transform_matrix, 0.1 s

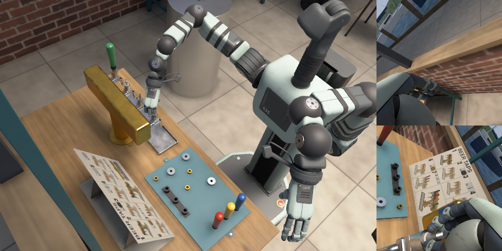R 467 -311 254, 2 0 -100, 75 66 2, 7, tips 12 28 105, 20 49 105, 5 45 103, -8 34 55. L 497 302 542, 1 0 -100, -66 -75 -1, 81, tips 13 10 103, 18 -89 104, 3 -89 105, -11 -90 102. Base. Camera 862 337 1237, -39 -43 -81, -80 60 7
right matrix: -0.659 0.752 0.017 0.467 0.752 0.659 0.004 -0.311 -0.009 0.016 -1.000 0.254; gripper: 0.007; thumb: 0.012 0.028 0.105; index: 0.020 0.049 0.105; middle: 0.005 0.045 0.103; ring: -0.008 0.034 0.055
left matrix: 0.750 -0.661 0.009 0.497 -0.661 -0.750 -0.001 0.302 0.007 -0.005 -1.000 0.542; gripper: 0.081; thumb: 0.013 0.010 0.103; index: 0.018 -0.089 0.104; middle: 0.003 -0.089 0.105; ring: -0.011 -0.090 0.102
base: 0.000 0.000 0.000

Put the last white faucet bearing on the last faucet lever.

right matrix: -0.658 0.753 -0.002 0.465 0.753 0.658 0.005 -0.313 0.005 0.001 -1.000 0.245; gripper: 0.017; thumb: 0.014 0.026 0.105; index: 0.020 0.056 0.105; middle: 0.006 0.061 0.108; ring: -0.009 0.034 0.055
left matrix: 0.750 -0.661 0.008 0.498 -0.661 -0.750 -0.001 0.302 0.007 -0.005 -1.000 0.542
